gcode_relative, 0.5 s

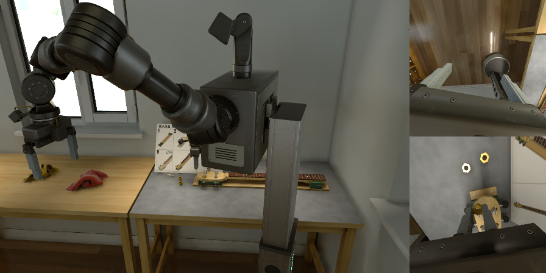R 403 -356 924, 0 0 -100, 32 -95 0, 21. L 417 476 1332, 0 0 -100, 0 -100 0, 110. Base. Camera -229 969 1692, 37 -85 -38, -92 -39 -2

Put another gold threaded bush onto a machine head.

T1 G91 G1 X-46.6 Y-37.8 Z5.7 A0.4 B-0.2 C41.1 S0.0
